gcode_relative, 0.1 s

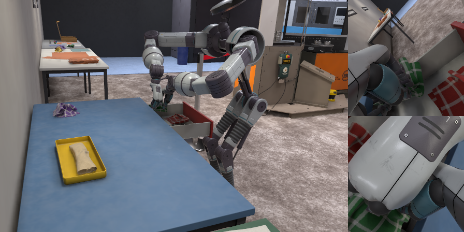R 578 -77 819, 20 -42 -88, 1 90 -43, 0, tips 21 47 153, 28 64 155, 5 60 154. L 499 -80 820, 19 -16 -97, 0 99 -16, 0, tips 19 -45 153, 32 -62 155, 5 -63 154. Base. Camera 1183 1773 1433, -36 -87 -33, -93 37 4

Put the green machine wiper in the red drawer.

T1 G91 G1 X-0.2 Y4.8 Z-3.9
T2 G91 G1 X-0.1 Y4.7 Z-4.0
